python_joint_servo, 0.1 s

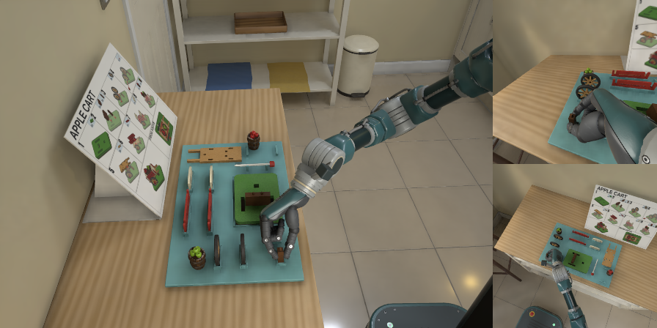R joints 27 29 -44 103 38 -49 59, 539 46 40, -4 67 -74, 100 5 -1, 0, tips 15 37 124, 17 59 125, 6 44 72, -10 41 64, -21 39 57. Torso joints 749. Base. Camera 596 551 750, 1 -74 -67, -100 0 -2
arm.servo_j([0.474, 0.502, -0.768, 1.804, 0.663, -0.855, 1.022])
arm.gripper.move(0.000)
arm.move_thumb(0.015, 0.037, 0.124)
arm.move_index(0.017, 0.059, 0.125)
arm.move_middle(0.006, 0.044, 0.072)
arm.move_ring(-0.010, 0.041, 0.064)
arm.move_little(-0.021, 0.039, 0.057)
torso.move(0.749)
base.move(0.000, 0.000, 0.000)

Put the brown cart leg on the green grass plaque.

arm.servo_j([0.493, 0.508, -0.757, 1.833, 0.674, -0.893, 1.036])
arm.move_thumb(0.016, 0.048, 0.120)
arm.move_index(0.018, 0.048, 0.122)
arm.move_middle(0.006, 0.044, 0.069)
arm.move_ring(-0.010, 0.041, 0.062)
arm.move_little(-0.020, 0.039, 0.054)
